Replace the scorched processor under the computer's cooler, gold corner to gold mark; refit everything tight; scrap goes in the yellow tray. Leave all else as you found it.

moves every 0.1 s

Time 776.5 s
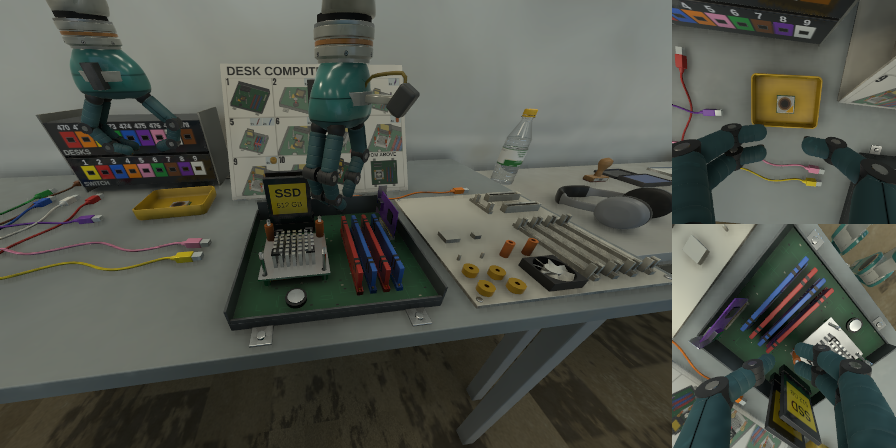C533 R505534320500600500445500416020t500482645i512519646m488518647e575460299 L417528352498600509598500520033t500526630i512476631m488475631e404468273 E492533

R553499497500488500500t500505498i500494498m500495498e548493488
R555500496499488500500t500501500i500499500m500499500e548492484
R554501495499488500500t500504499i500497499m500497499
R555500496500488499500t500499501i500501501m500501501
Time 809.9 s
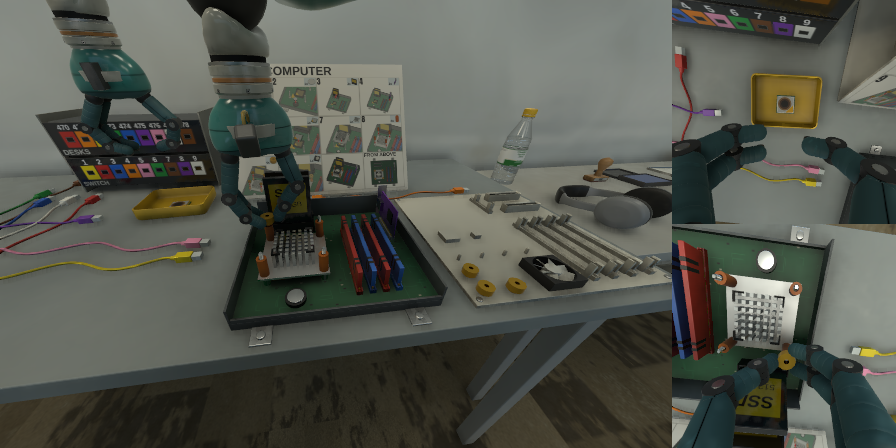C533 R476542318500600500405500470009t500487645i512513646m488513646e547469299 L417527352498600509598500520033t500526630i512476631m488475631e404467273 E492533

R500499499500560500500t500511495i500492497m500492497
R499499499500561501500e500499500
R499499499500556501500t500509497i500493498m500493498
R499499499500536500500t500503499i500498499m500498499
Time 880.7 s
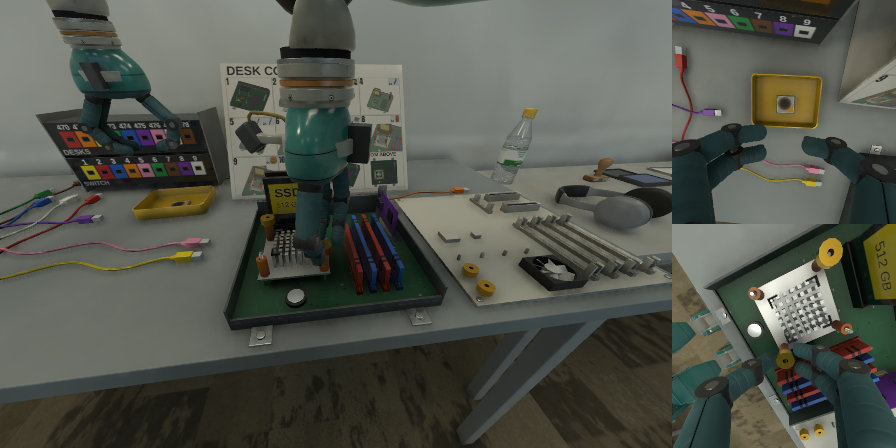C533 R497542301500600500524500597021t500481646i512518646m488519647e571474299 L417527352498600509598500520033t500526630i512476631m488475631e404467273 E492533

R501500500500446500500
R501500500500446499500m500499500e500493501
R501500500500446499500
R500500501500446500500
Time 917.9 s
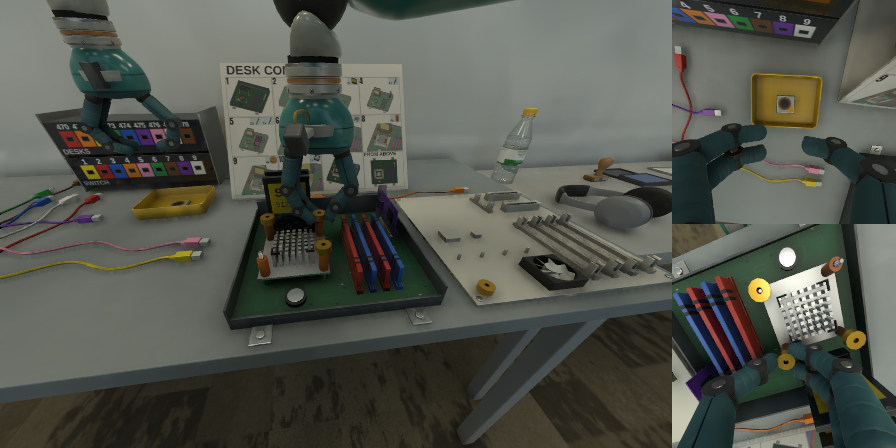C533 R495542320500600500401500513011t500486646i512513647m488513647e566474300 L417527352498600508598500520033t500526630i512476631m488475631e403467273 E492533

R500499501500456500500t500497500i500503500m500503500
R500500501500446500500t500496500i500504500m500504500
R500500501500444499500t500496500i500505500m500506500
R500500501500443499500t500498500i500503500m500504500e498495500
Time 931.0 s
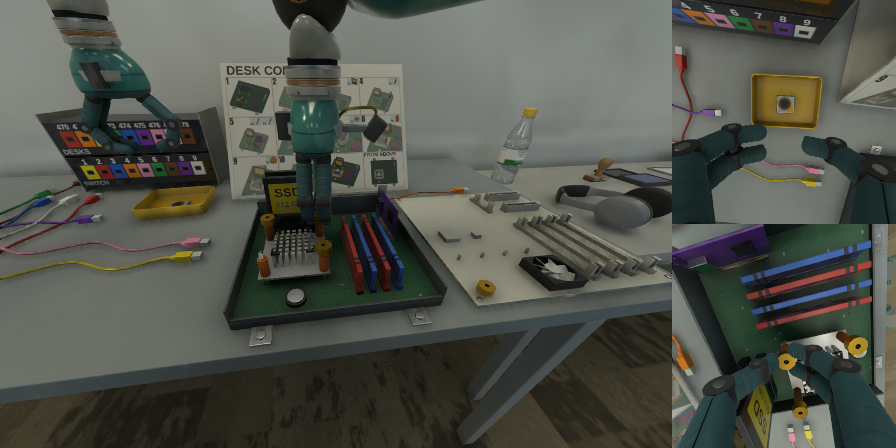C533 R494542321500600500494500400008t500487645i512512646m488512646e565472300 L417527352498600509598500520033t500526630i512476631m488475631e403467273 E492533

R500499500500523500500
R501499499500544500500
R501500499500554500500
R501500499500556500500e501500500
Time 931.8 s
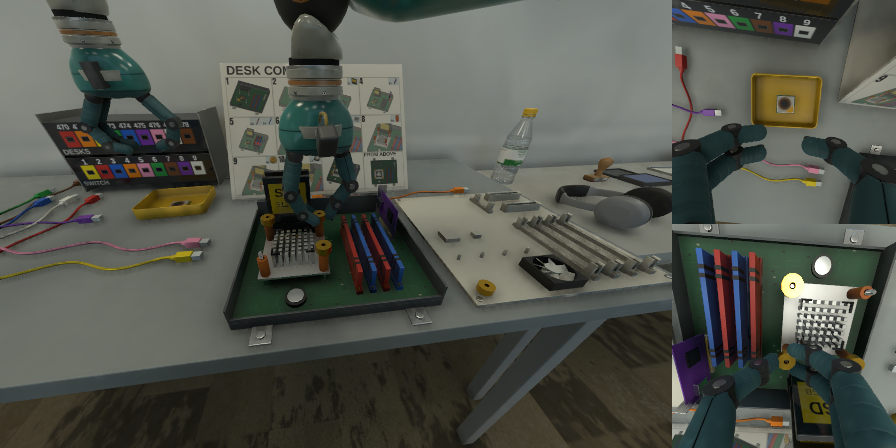C533 R495542321500600500401500485008t500487645i512511646m488512646e566474300 L417527352498600509598500520033t500526630i512476631m488475631e403467273 E492533

R500499500500533500500t500504498i500497499m500497499
R500500500500509500500t500499500i500501500m500501500
R500500501500479500500t500498500i500502500m500502500
R500500501500456500500t500497500i500503500m500503500
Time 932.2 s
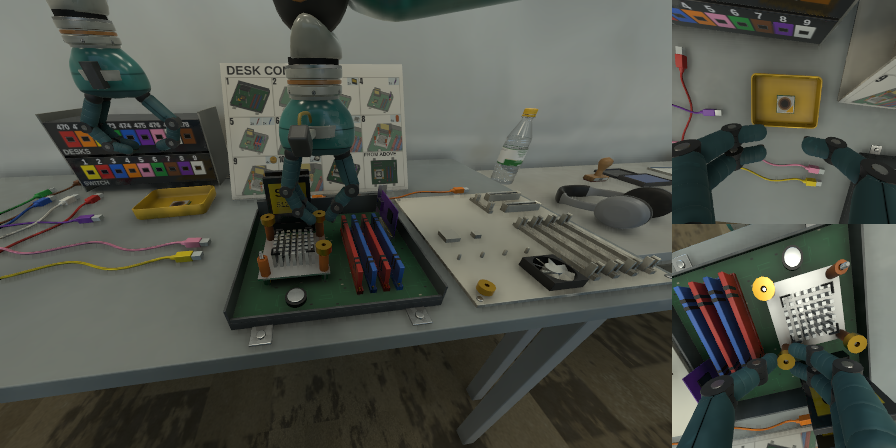C533 R495542321500600500400500501012t500485646i512514647m488514646e566474300 L417527352498600509598500520033t500526630i512476631m488475631e403467273 E492533

R500500501500446500500t500496500i500504500m500504500
R500500501500444499500m500504500
R499500501500444499500m500502500e498494500
R499500500500444500500i500501500
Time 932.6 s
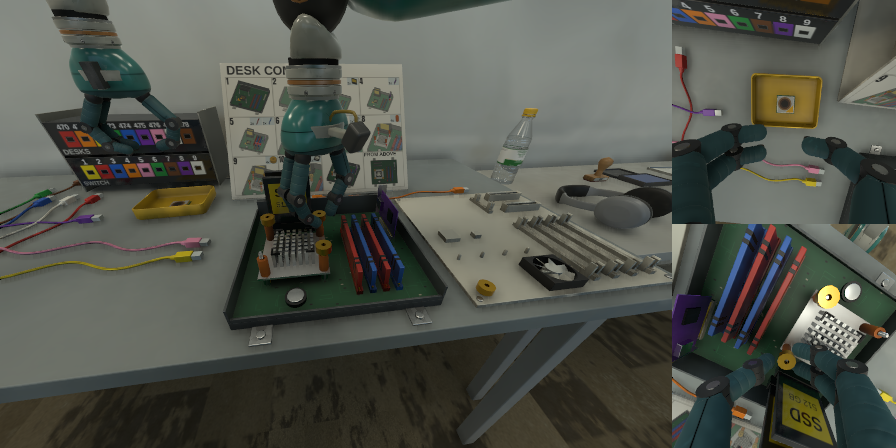C533 R495542321500600500431500428019t500481646i512517647m488518646e565473300 L417527352498600509598500520033t500526630i512476631m488475631e403467273 E492533

R499500500500444500500i500501500
R500501500500447499500t500505500i500495500m500496500
R499500500500467499500m500495500
R499499500500488500500t500505500i500494500m500495500
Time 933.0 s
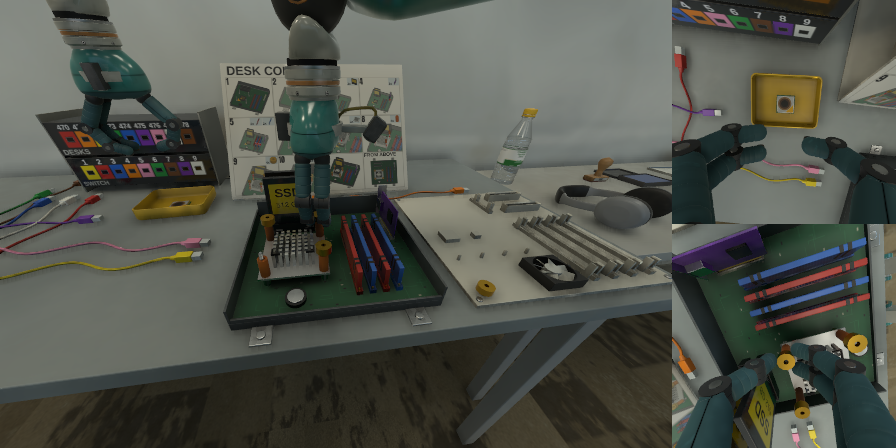C533 R494542321500600500493500400014t500484646i512514647m488515647e565472300 L417527352498600508598500520033t500526630i512476631m488475631e404467273 E492533

R500500500t500505500i500494500m500495500
R500500500500504500500t500500499i500499500m500495500
R501500500500523500500t500507497i500495497m500496498
R501500500500544500500t500513494i500490495m500491496e501499500
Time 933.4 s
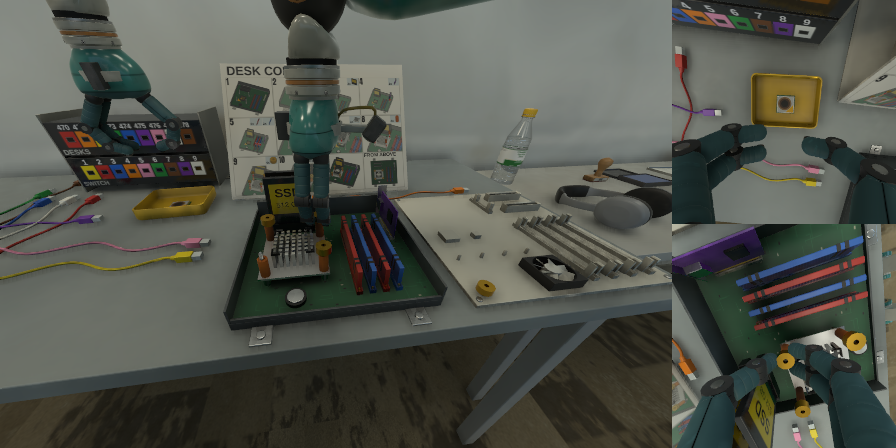C533 R494542321500600500489500401011t500485646i512513648m488513647e565473300 L417527352498600509598500520033t500526630i512476631m488475631e404467273 E492533

R501500500500554501500
R501500500500556501500
R501500499500557500500
R501500499500557500500e500500500
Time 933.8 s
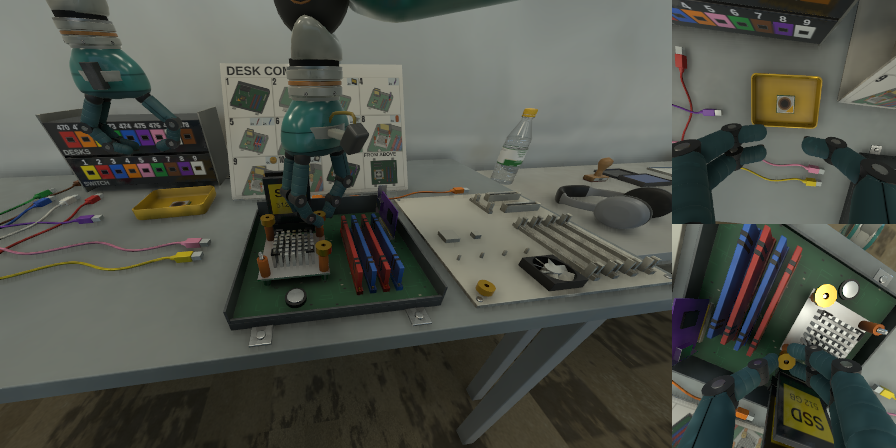C533 R495542321500600500422500438009t500487645i512512646m488513647e566474300 L417527352498600509598500520033t500526630i512476631m488475631e403467273 E492533

R500500499500556500500m500491496
R500499499500553500500t500509497i500494498m500493498
R500500500500534501500t500503499i500498499m500498499
R500500500501509500500t500499500i500501500m500501500
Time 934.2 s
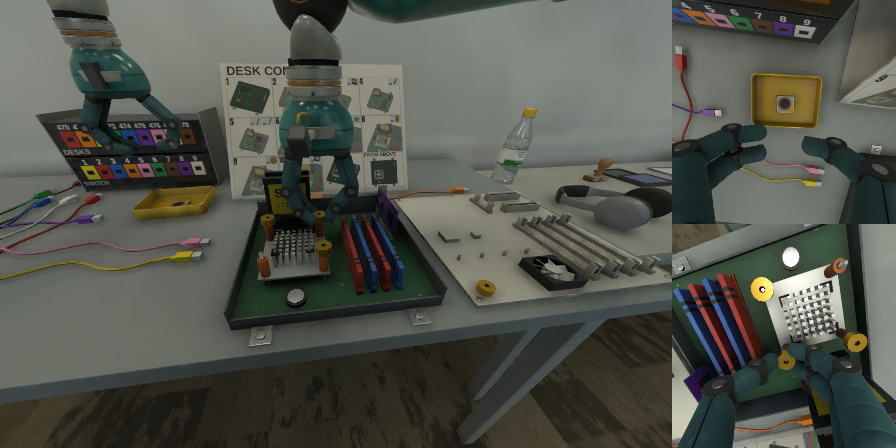C533 R495542320500600500401500513010t500486646i512512646m488513647e566474300 L417527352498600509598500520033t500526630i512476631m488475631e404467273 E492533

R500500501500479500500t500498500i500502500m500502500
R500500501500456500500t500497500i500503500m500503500
R500500501500446500500t500496500i500504500m500504500e499495501
R500500501500445499500
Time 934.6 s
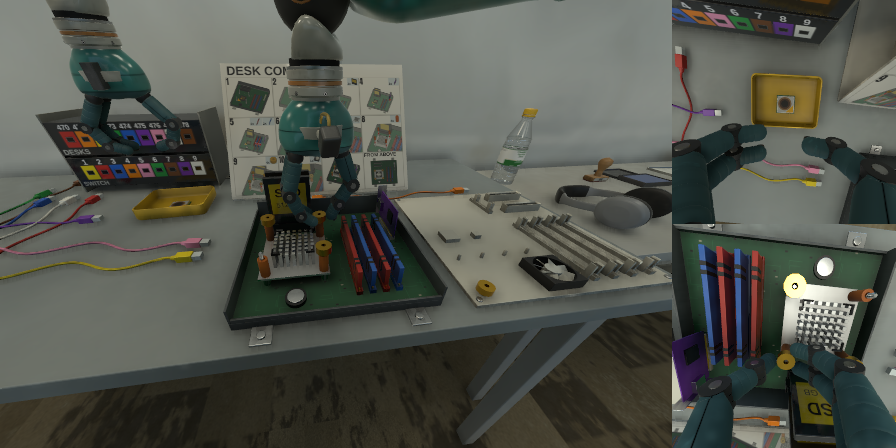C533 R495542321500600500407500462016t500483646i512515647m488517647e566473300 L417527352498600508598500520033t500526630i512476631m488475631e404467273 E492533

R499499501500445499500t500499500
R499500500500444499500
R499500500500443500500i500501500
R499500500500447500500t500505500i500496500m500495500e499496501
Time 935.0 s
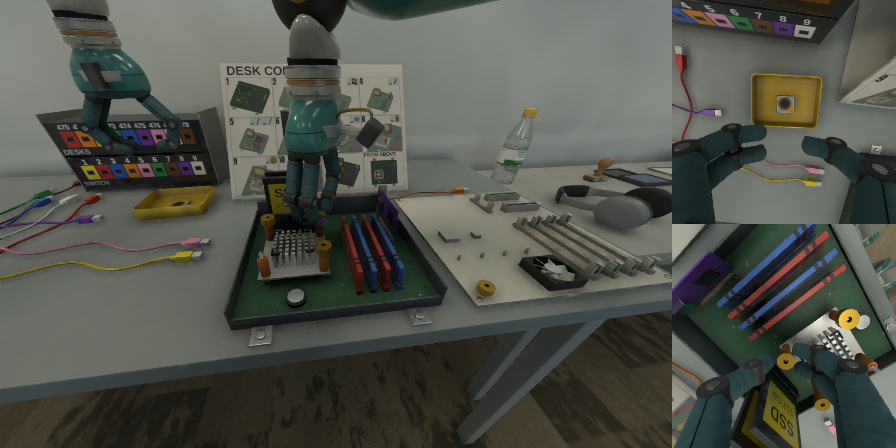C533 R494542321500600500455500411019t500481646i512517647m488518647e565473300 L417527352498600509598500520033t500526630i512476631m488475631e404467273 E492533

R500500500500467500500i500495500m500494500
R500500501500488500500t500505500i500495500m500494500
Rt500500499i500495500m500494500
Rt500504499i500498499m500496499
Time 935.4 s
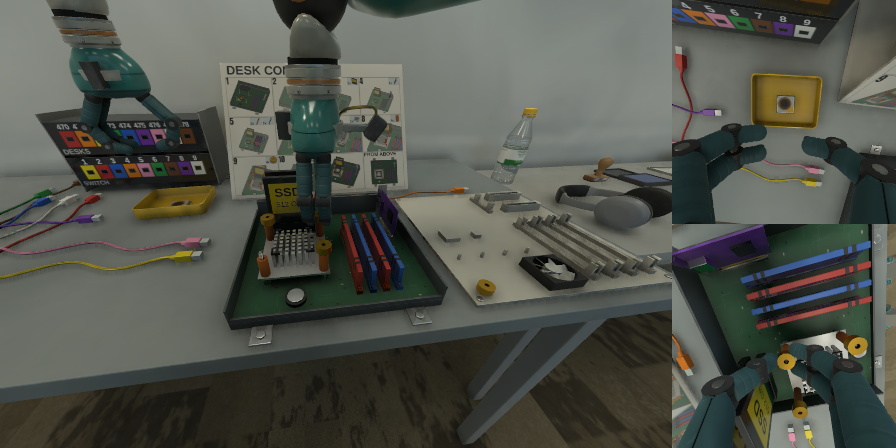C533 R494542321500600500494500400012t500485646i512513647m488514648e565472300 L417527352498600509598500520033t500526630i512476631m488475631e403467273 E492533

Rt500510496i500493497m500492496
Rt500517493i500489495m500488494
Rt500519491i500487494m500486493
Ri500486494m500485493
R500499499500503500500t500518491
R500499499500517500500
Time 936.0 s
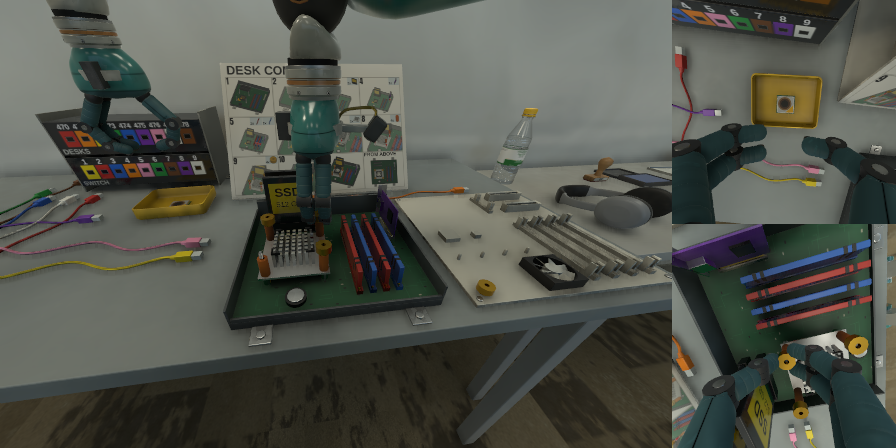C533 R494542321500600500493500400008t500487645i512511646m488513646e565472300 L417527352498600509598500520033t500526630i512476631m488475631e403467273 E492533

R500499500500532500500
R501499499500540500500
R501499499500542500500
R500500499500542500500e500499500
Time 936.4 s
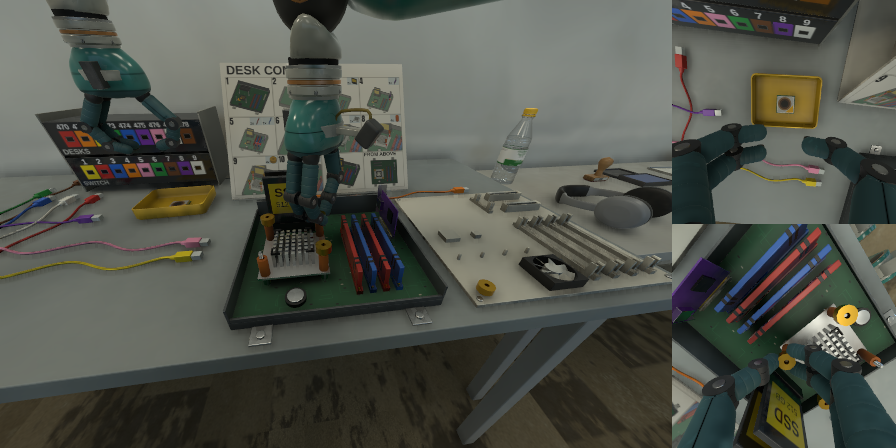C533 R495542321500600500443500418008t500487645i512511646m488514647e565473300 L417527352498600509598500520033t500526630i512476631m488475631e403467273 E492533

R500500499500539501500
R499499500500525501500i500490496m500482493
R499499501500510500500
Ri500494497m500481492
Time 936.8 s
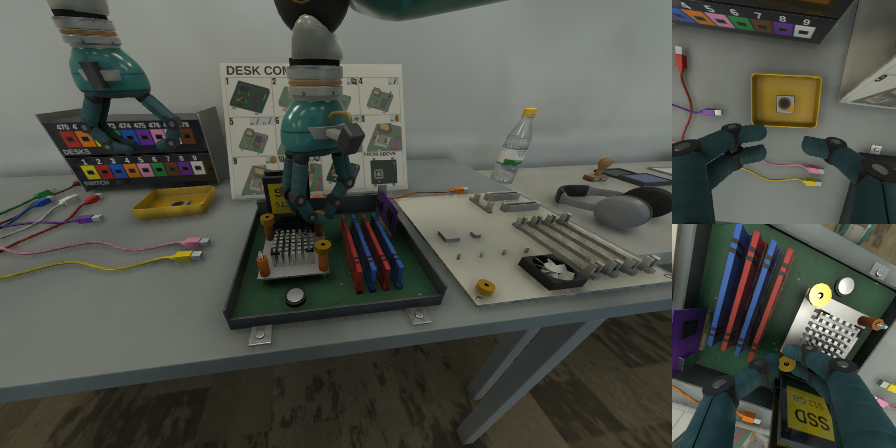C533 R495542320500600500417500445006t500488645i512507645m488515647e566473300 L417527352498600509598500520033t500526630i512476631m488475631e403467273 E492533

hold
Rt500514494i500496498m500485494
Rt500505498i500498499m500495498
Rt500499500i500501500m500501500
Rt500498500i500502500m500502500
Rt500497500i500503500m500503500
Rt500496500i500505500m500503500
R499498502t500494500i500512501m500505500
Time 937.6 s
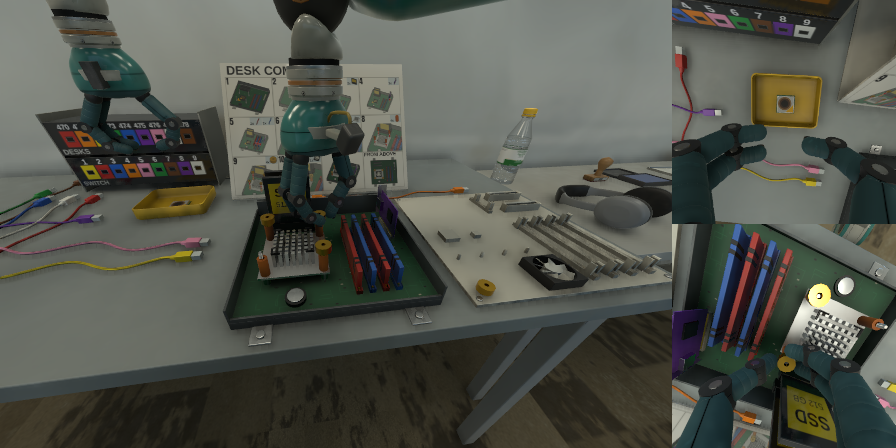C533 R495542320500600500416500445012t500484645i512509645m488518647e566473300 L417527352498600509598500520033t500526630i512476631m488475631e403467273 E492533

R499491502i500513501m500503499
R502485500i500510501m500501499
R513481494i500503501
R526482488500499500500t500501500i500501500
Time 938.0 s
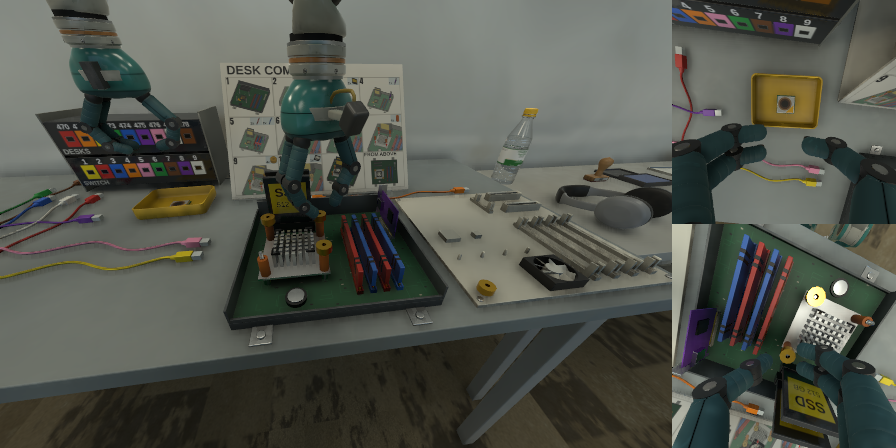C533 R496538320500600500416500445026t500479645i512522646m488521646e569470300 L417527352498600509598500520033t500526630i512476631m488475631e403467273 E492533

R539489483500498500500t500504499i500497500m500498500
R548497479500498500500t500500501i500498500m500499500e549492489
R551500478500498500500t500499500
R551500477
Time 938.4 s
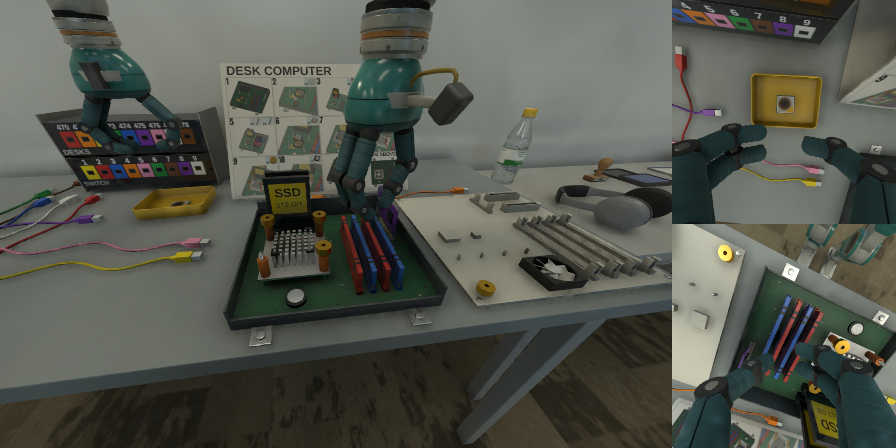C533 R516534311500600501418500443023t500480646i512520646m488520646e589466295 L417527352498600509598500520033t500526630i512476631m488475631e404467273 E492533

R552501477499498499500t500499500
R551501477499498500500
R550505478499497500500
R546512480
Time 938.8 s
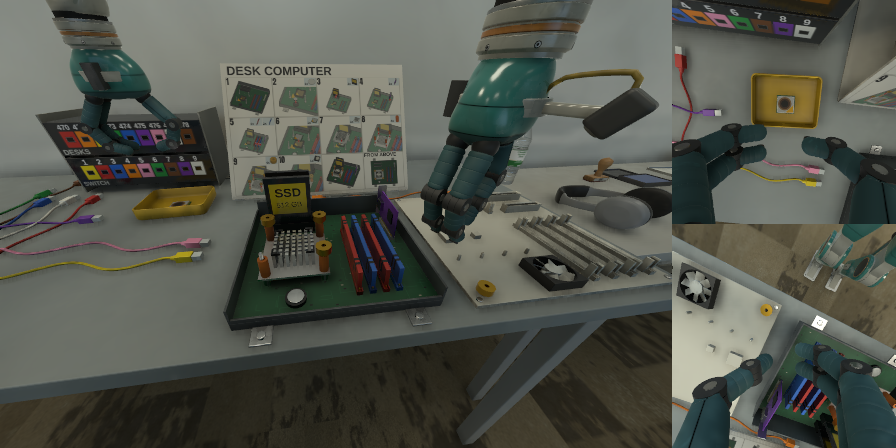C533 R538535301499600500420500440024t500479645i512520646m488520646e610464284 L417527352498600509598500520033t500526630i512476631m488475631e404467273 E492533

R533524486500499499500
R521534491e513509489
R510531496
R503521499
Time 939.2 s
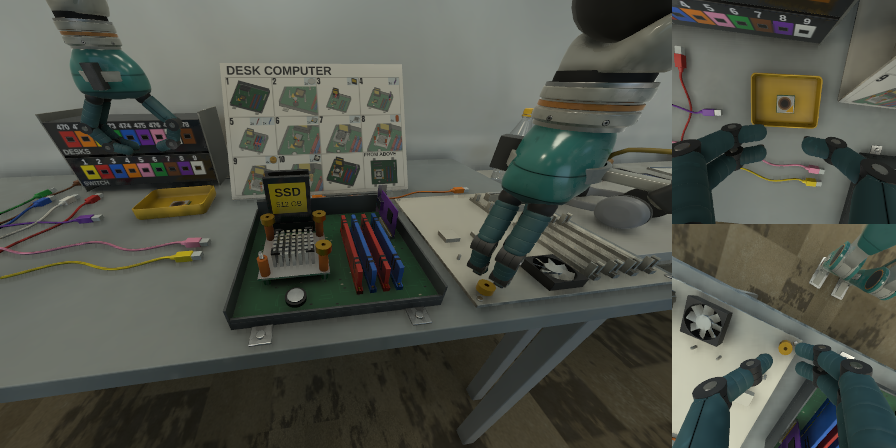C533 R548545297500600500420500439024t500479646i512520646m488520646e617467278 L417527352498600508598500520033t500526630i512476631m488475631e403468273 E492533

R500510500
hold
hold
R499500501
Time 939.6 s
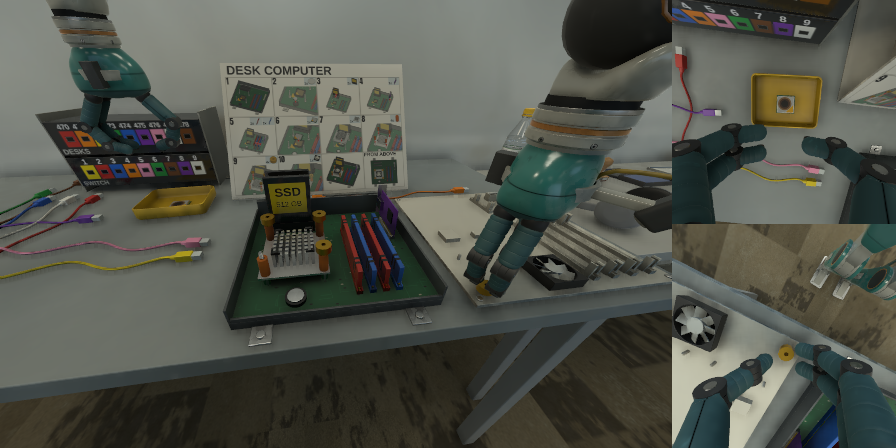C533 R548549297500600500420500439024t500479646i512520646m488520646e617468278 L417527352498600509598500520033t500526630i512476631m488475631e403467273 E492533

R499501501500499500500
R500505501500494500500
R500509500500490500500
R500511500500493500500
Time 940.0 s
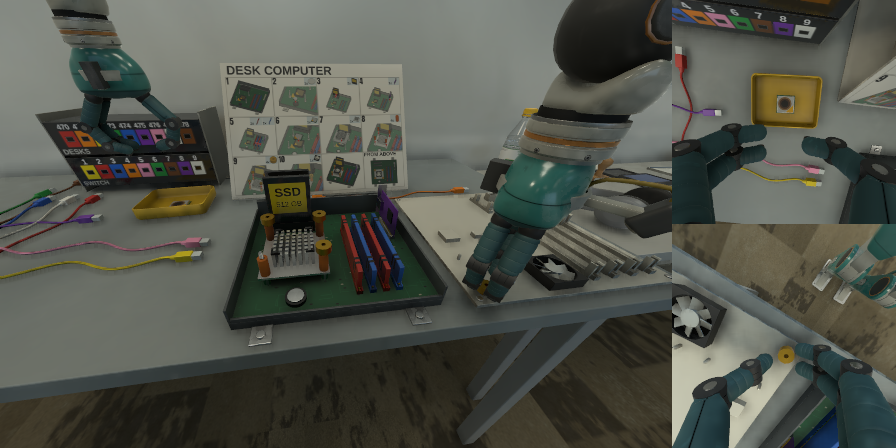C533 R548552297500600500426500432024t500479646i512520646m488520646e617469278 L417527352498600509598500520033t500526630i512476631m488475631e403467273 E492533

R500511500t500504500i500496500m500497500
R500507500t500505500i500495500m500496500
Rt500505500
Rt500505500i500495500m500496500
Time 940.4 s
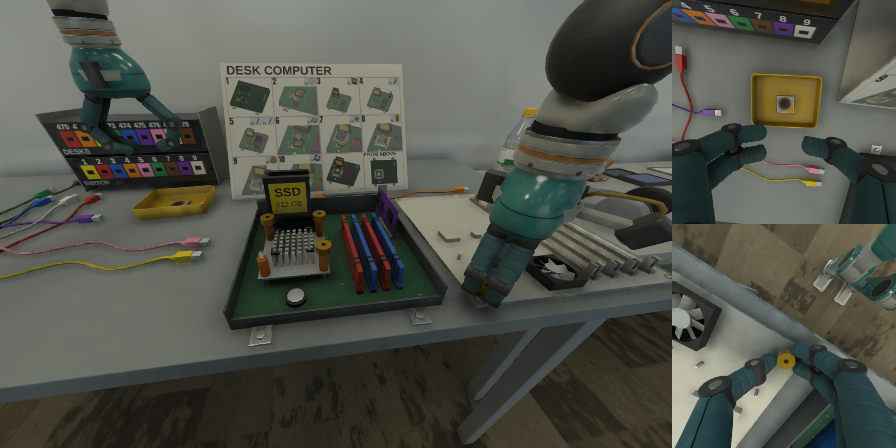C533 R548554297500600500427500432016t500483646i512516646m488517646e616471278 L417527352498600509598500520033t500526630i512476631m488475631e403467273 E492533

Rt500505500i500495500m500496500
Rt500505500i500495500m500496500
Rt500500499i500501500m500496500
Rt500505498i500497499m500498499
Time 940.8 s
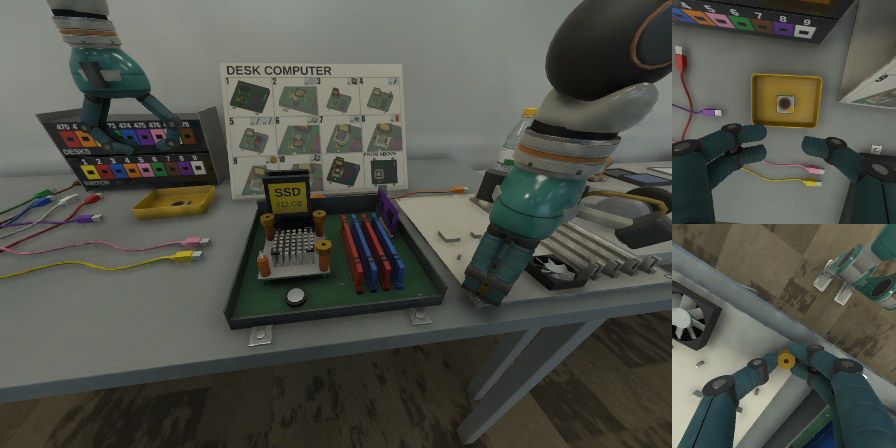C533 R548554297500600500427500432011t500486646i512514647m488514647e616471279 L417527352498600509598500520033t500526630i512476631m488475631e403467273 E492533

Rt500512495i500492496m500494497
R500499500t500514495i500490496m500492497
R500493500t500512495i500490496m500492497
R500485500m500491497
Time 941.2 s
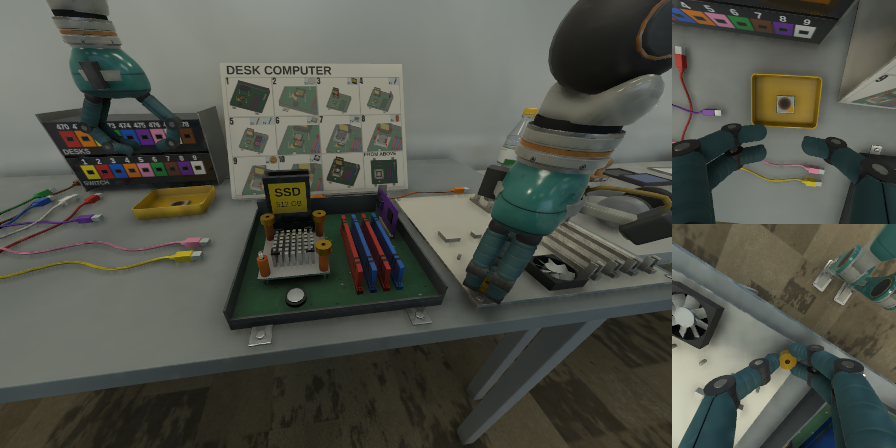C533 R548552297500600500427500432009t500488645i512513646m488514646e616470278 L417527352498600509598500520033t500526630i512476631m488475631e403467273 E492533

R500476500i500489496
R499470499t500512495
R494466500m500491496
R487467500499497500500t500512494m500490496
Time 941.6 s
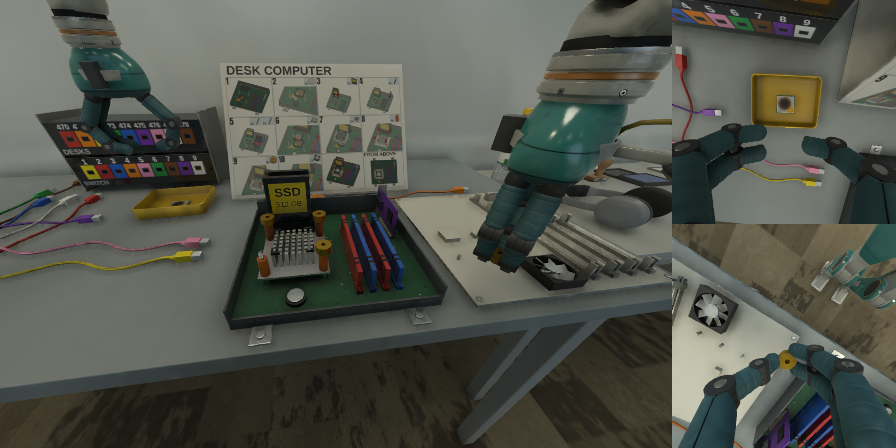C533 R546539297500600500427500432008t500488645i512513646m488513646e617464278 L417527352498600509598500520033t500526630i512476631m488475631e403467273 E492533

R480476501499484500500t500513494
R473487501500470500500i500488496e479497517
R462495501500461500500e468502524
R453498502500456499500e458506529
